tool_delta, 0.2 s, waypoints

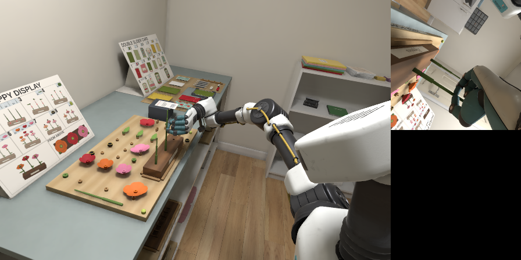R -65 452 801, -96 13 -24, 24 5 -97, 0, tips 18 38 106, 19 53 108, 7 44 63, -10 43 57, -21 39 53. Base. Camera 618, 6 49 87, 99 -11 0

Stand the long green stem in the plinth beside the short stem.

R502500500501501501501t501509496i502489493m500500501r500500500l501500500 B500500500
